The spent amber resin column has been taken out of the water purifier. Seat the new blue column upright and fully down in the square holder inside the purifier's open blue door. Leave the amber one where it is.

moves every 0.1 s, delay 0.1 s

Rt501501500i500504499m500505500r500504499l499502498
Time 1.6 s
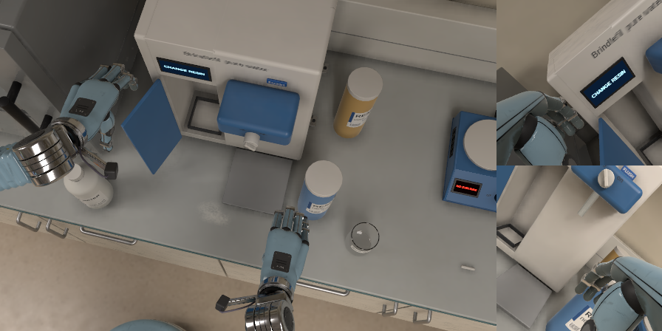C572 R512775292500600500523500597108t516523626i525655627m507655627r489656622l472656603e523758188 L435727347500600500478500403108t516477626i525345627m506345627r489344622l472344603e359717300

Rt499508502i501511495m499511496r498511495l496503498
Rt496508502i500511495m499511496r496511495l494502498
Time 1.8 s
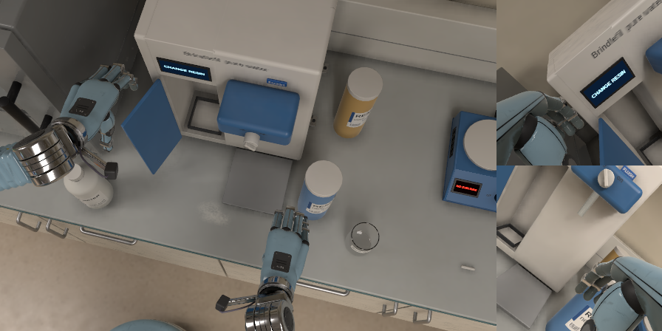C572 R512775292500600500523500597108t516525627i525660626m506660627r488660621l471656603e523758188 L435727347500600500478500403108t516477626i525345627m506345627r489344622l472344603e359717300

Rt495508501i501511494m499511495r496511494l494502498
Rt497506501i501510494m499510496r497510494l496502497
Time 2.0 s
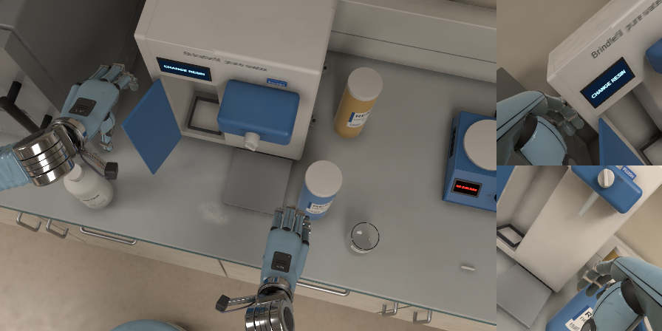C572 R512775292500600500523500597108t513531628i525667622m506667623r485668617l466658601e523758188 L435727347500600500478500403108t516477626i525345627m506345627r489344622l472344603e359717300

Rt499505501i501510493m500509496r499510494l497504496
Rt500507501i501510493m500507498r500508495l498505495
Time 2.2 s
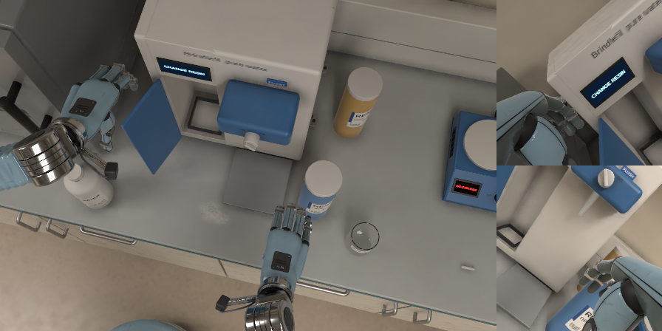C572 R512775292500600500523500597108t512534629i526674618m505674621r484674613l465660599e523758188 L435727347500600500477500403108t516477626i525345627m506345627r489344622l472344603e359717300

Ri501510493m500505499r500505497l498506494
Rt500506500i501510492m500504499r500504498
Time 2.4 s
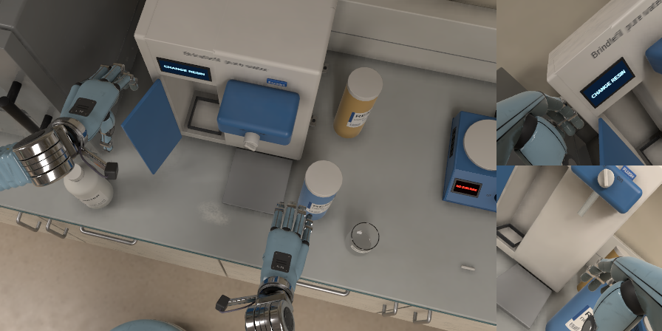C572 R512775292500600500523500597108t512537629i527680613m505678620r484678611l463663596e523758188 L435727347500600500477500403108t516477626i525345627m506345627r489344622l472344603e359717300

Rt501507500i501509491m500504499r500504499l499503496
Rt501505500i501509491m500504499r500503499l499502497
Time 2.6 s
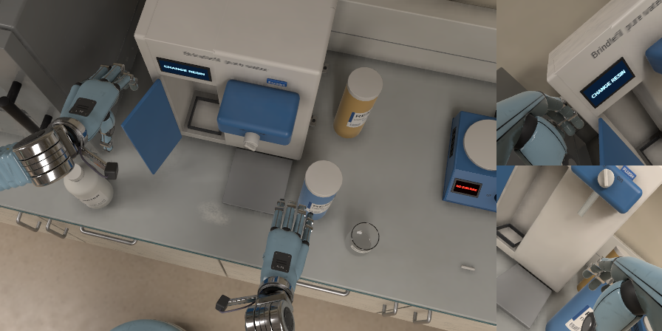C572 R512775292500600500523500597108t512541629i527686608m505680619r484681610l462665593e523758188 L435727347500600500477500403108t516477626i525345627m506345627r489344622l472344603e359717300

Rt501503499i501508491m500504499r499504498l499502496
Rt501502499i500506494m500504499r499504498l498504495
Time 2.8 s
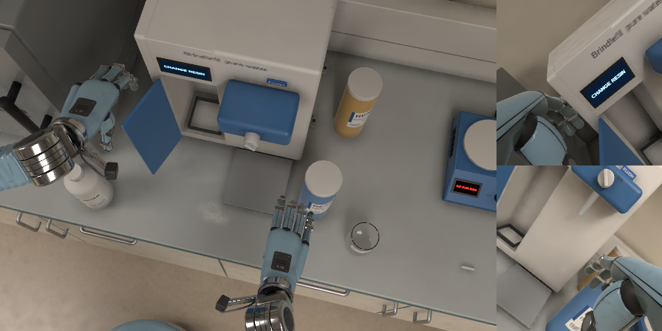C572 R512775292500600500523500597108t513543629i528692602m505683619r484683609l462667591e523758188 L435727347500600500477500403108t516477626i525345627m506345627r489344622l472344603e359717300

Rt501503499i500504496m500504499l498505493
R500500500501499498500t501505499i500503497m500504499r500504498l498505493
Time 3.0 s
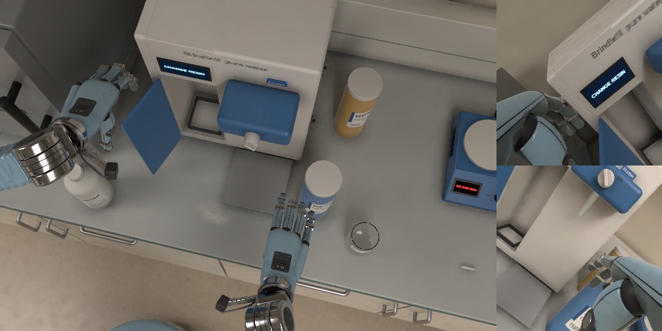C572 R512775292500600500523500597108t513544628i528695599m505685618r483686608l460670587e523758188 L435727347500600500477500403108t516477626i525345627m506345627r489344622l472344603e359717300

R500500500501497494500t501506500i500503497m500504499r500504498
R500501499502495490500t501508500i500503497m500504499r500504497l498503494
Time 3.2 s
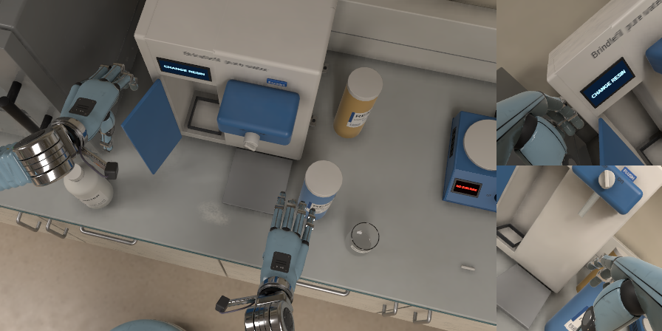C572 R512775292504600501521498598108t514548628i528697597m505688617r483689606l459672583e523759187 L435727347500600500478500403108t516477626i525345627m506345627r489344622l472344603e360717300

R501502499503494486500t501510500i500503497m500504498r500504497l498503494
R502503499503493485500t501509500m500504498r500504497l498503494
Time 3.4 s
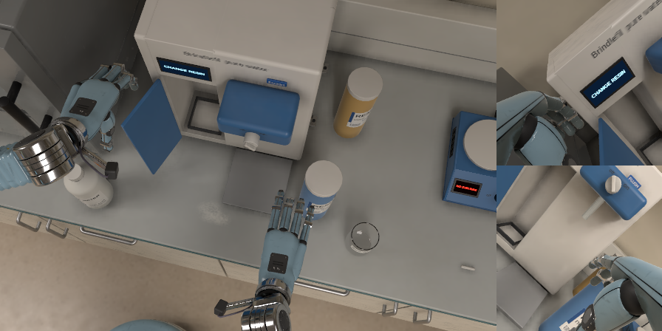C572 R513775292514599504516494599108t515553628i528699595m505691616r483691604l458674580e523761186 L435727347500600500478500403108t516477626i525345627m506345627r489344622l472344603e360717300

R502503500503493484500t501509499m500504497
R503504500503493484500t501508499m500504498r500503497
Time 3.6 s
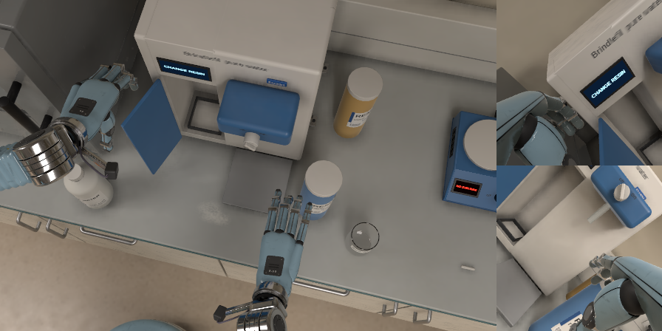C572 R514776292526596508509490599108t515559628i528700594m505693615r483694602l457675577e522763185 L435727347500600500478500403108t516477626i525345627m506345627r489344622l472344603e360717300

R503505500504493484500t501508499m500503498r500503497
R504506500504493484500m500503499
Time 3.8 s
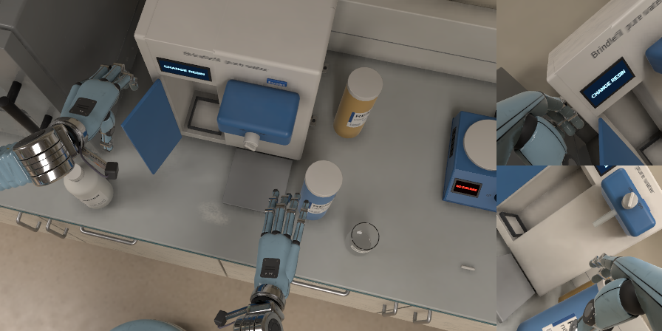C572 R516777292537592513502486599108t516564627i528700594m505696613r483695601l457676576e521767183 L435727347500600500478500403108t516477626i525345627m506345627r489344622l472344603e360717300

R504507501503493484500m500503498r499502498
R504508501503493484500m500503499r499502498
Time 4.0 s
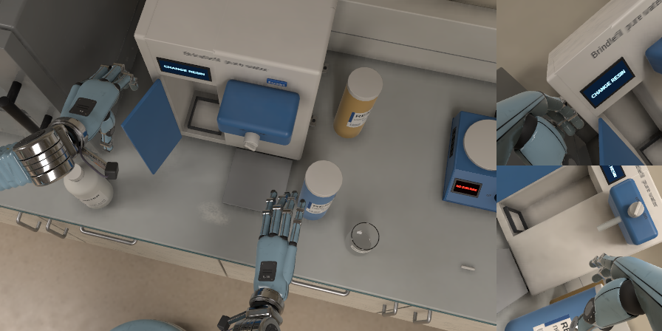C572 R517778293548586517494483598108t516566627i528700594m505697612r483697600l457676576e520770181 L435727347500600500478500403108t516477626i525345627m506345627r489344622l472344603e360717300

R505508501503493484500m500503498
R506508501503492484500m500503498r500501499
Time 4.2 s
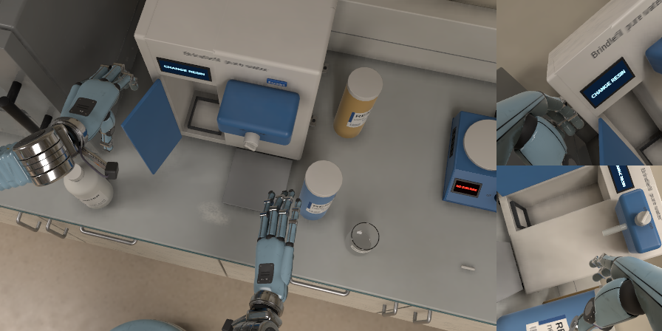C572 R519779293557579523487482597108t516566627i528700594m505699611r482698598l457676576e519773178 L435727347500600500478500403108t516477626i525345627m506345627r489344622l472344603e360717300

R506509501503492485500m500503498
R507510502504493485500
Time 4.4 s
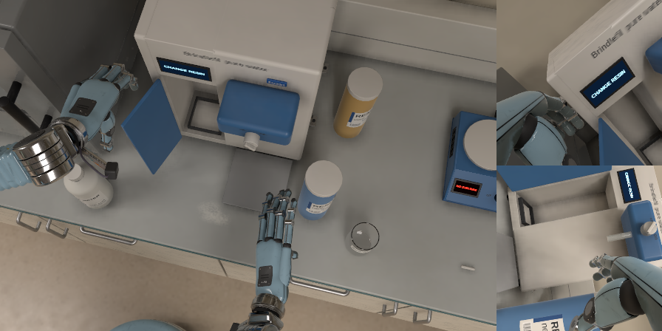C572 R521781294564571529478481596108t516566627i528700594m505701610r482698598l457676576e517775175 L435727347500600500478500403108t516477626i525345627m506345627r489344622l472344603e360717300

R508511503504493484500
R508512502503493484500
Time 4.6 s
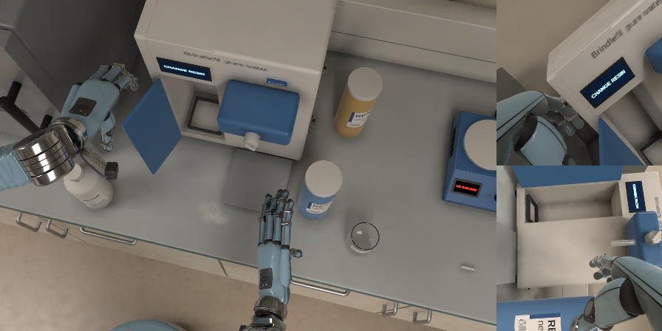C572 R523783295571562535471481594108t516566627i528700594m505703609r482698598l457676576e516778173 L435727347500600500478500403108t516477626i525345627m506345627r489344622l472344603e360717300

R508512502503493484500
R509512503504493484500
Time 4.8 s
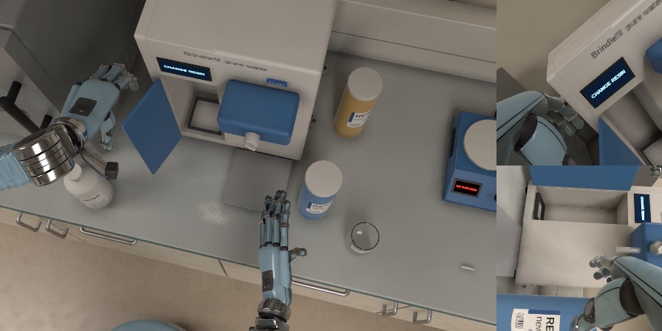C572 R525785296576552540463483591108t516566627i528700594m505703609r482698598l457676576e514780171 L435727347500600500478500403108t516477626i525345627m506345627r489344622l472344603e360717300

R510513504504493484500
R510514504503493484500
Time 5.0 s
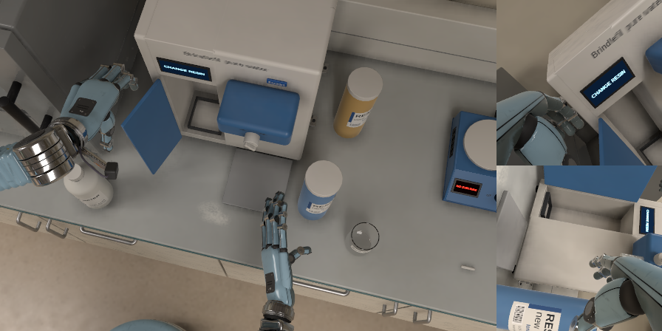C572 R527788297579540546456485589108t516566627i528700594m505703609r482698598l457676576e513782169 L435727347500600500478500403108t516477626i525345627m506345627r489344622l472344603e360717300

R510515504503493484500
R511515504504493485500
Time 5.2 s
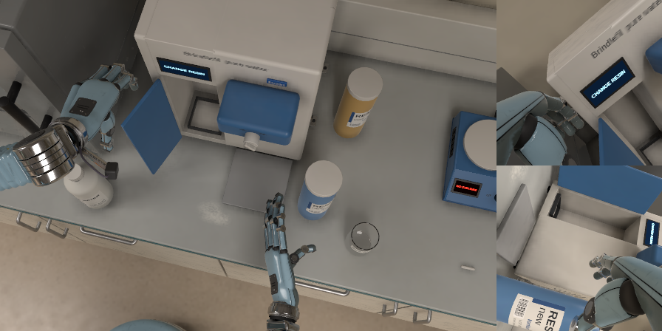C572 R530791298581529552450488586108t516566627i528700594m505703609r482698598l457676576e512783168 L435727347500600500478500403108t516477626i525345627m506345627r489344622l472344603e360717300

R512516504504493485500
R512516504503493485500
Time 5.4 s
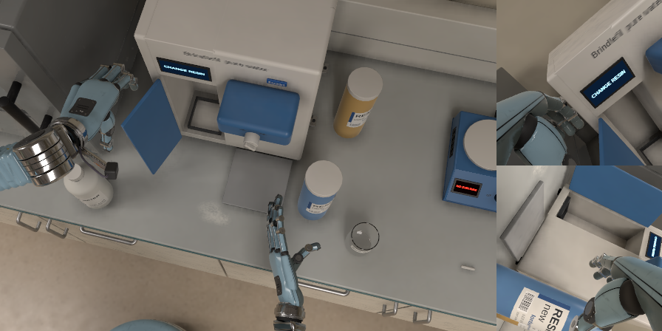C572 R532794300580518557444492582108t516566627i528700594m505703609r482698598l457676576e511785169 L435727347500600500478500403108t516477626i525345627m506345627r489344622l472344603e360717300

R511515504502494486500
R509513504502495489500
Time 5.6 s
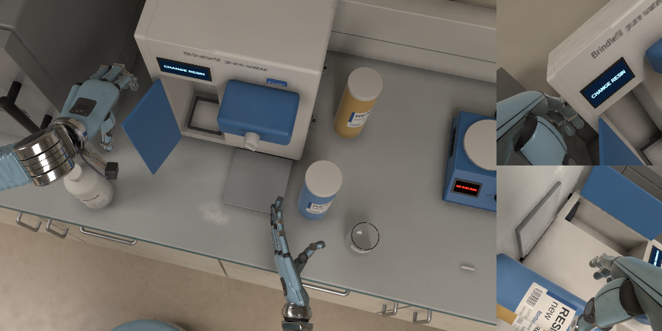C572 R535797301579507561439496579108t516566627i528700594m505703609r482698598l457676576e511786170 L435727347500600500478500403108t516477626i525345627m506345627r489344622l472344603e360717300

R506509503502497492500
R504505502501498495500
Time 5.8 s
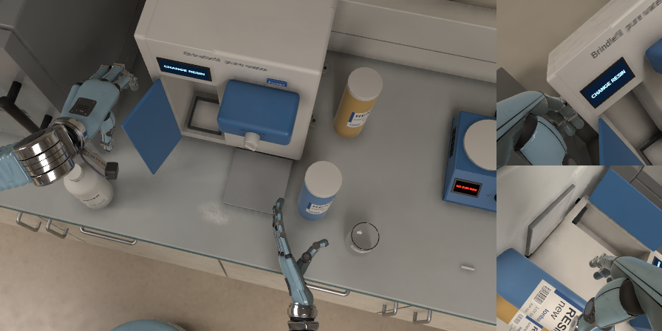C572 R536799302577501564436499577108t516566627i528700594m505703609r482698598l457676576e511787171 L435727347500600500478500403108t516477626i525345627m506345627r489344622l472344603e360717300

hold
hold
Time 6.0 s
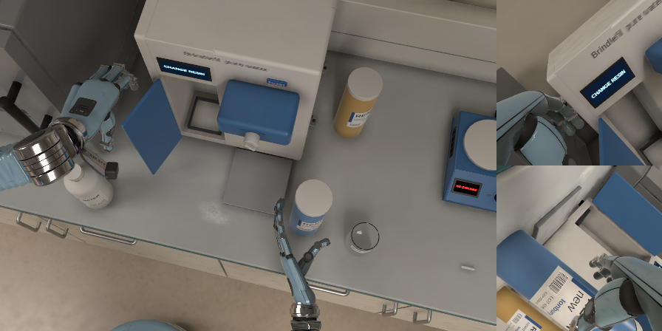C572 R537799302576499565435500576108t516566627i528700594m505703609r482698598l457676576e512787172 L435727347500600500478500403108t516477626i525345627m506345627r489344622l472344603e360717300

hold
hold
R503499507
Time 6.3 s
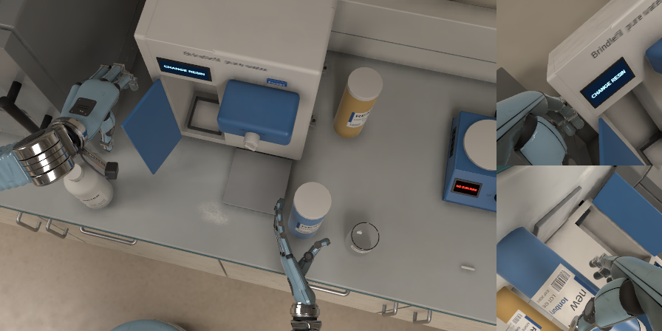C572 R537799302576500564436500576108t516566627i528700594m505703609r482698598l457676576e512787172 L435727347500600500478500403108t516477626i525345627m506345627r489344622l472344603e360717300

R506499515
R507499516
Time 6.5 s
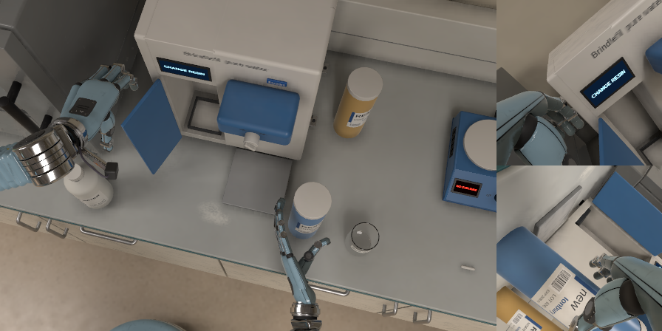C572 R537799304577500564436500577108t516566627i528700594m505703609r482698598l457676576e513787175 L435727347500600500478500403108t516477626i525345627m506345627r489344622l472344603e360717300

R505499512
R502498505 L499499499
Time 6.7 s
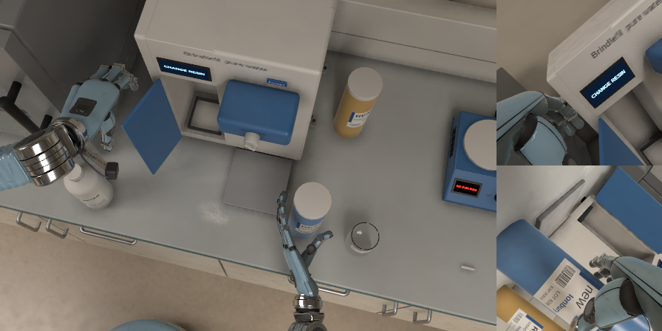C572 R539799308577500564436500577108t516566627i528700594m505703609r482698598l457676576e514787178 L435727347500600500478500403108t516477626i525345627m506345627r489344622l472344603e360717300

R500499501
hold
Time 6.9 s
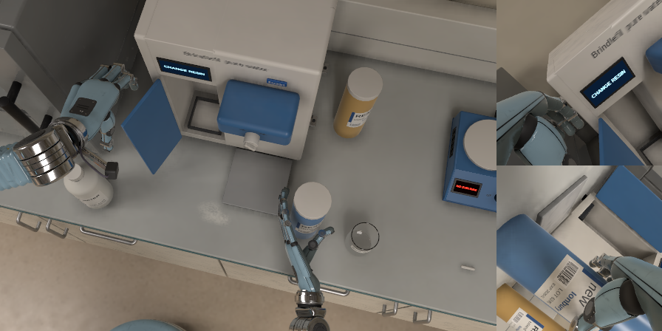C572 R539799309577500564436500577108t516566627i528700594m505703609r482698598l457676576e514787178 L435727347500600500478500403108t516477626i525345627m506345627r489344622l472344603e360717300

hold
Rt498498502i500495507m500494506r502494507l503499504
Rt499510499i500492510m501490509r504491510l504499503
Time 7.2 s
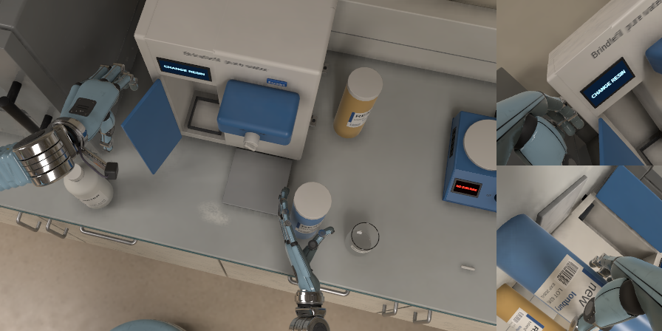C572 R539799309577500564436500577108t516566627i528700594m505702609r482698598l457676576e514787178 L435727347500600500478500403108t516477626i525345627m506345627r489344622l472344603e360717300

Rt501518497i500492510m502490509r505491510l504498504
Rt502518496i499491509m501489508r504491509l503496506
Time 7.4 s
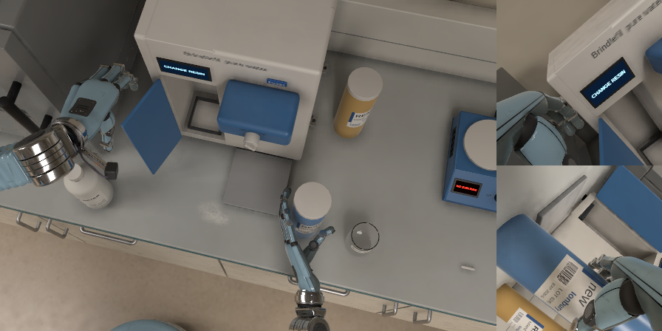C572 R539799309577500564436500577107t515571627i528694602m506695616r485691606l461674580e514787178 L435727347500600500478500403108t516477626i525345627m506345627r489344622l472344603e360717300

Rt503517495i499491509m501489508r502490509l501499501
Rt503517494i499491509m500491507r501491507l499502497
